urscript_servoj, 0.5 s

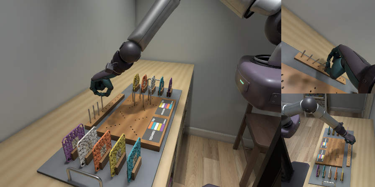R joints 23 62 36 97 49 -27 -70, 649 44 105, 10 0 -100, 100 0 10, 0, tips 18 37 105, 20 53 107, 7 44 67, -10 40 60, -21 40 54. Torso joints 805. Base. Camera 277 588 421, 30 -85 -43, -94 -34 0
servoj([0.4060, 1.0757, 0.6345, 1.6856, 0.8512, -0.4762, -1.2281])
rq_move(255)
set_thumb([0.018, 0.037, 0.105])
set_index([0.020, 0.053, 0.107])
set_middle([0.007, 0.044, 0.067])
set_ring([-0.010, 0.040, 0.060])
set_little([-0.021, 0.040, 0.054])
set_torso([0.805])
set_base([0.000, 0.000, 0.0000])

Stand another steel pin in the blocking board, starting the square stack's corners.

servoj([0.5567, 0.9804, 0.7517, 2.0780, 0.6391, -0.6834, -1.0039])
set_thumb([0.018, 0.040, 0.104])
set_index([0.020, 0.049, 0.105])
set_middle([0.007, 0.044, 0.063])
set_ring([-0.010, 0.041, 0.057])
set_little([-0.021, 0.040, 0.052])
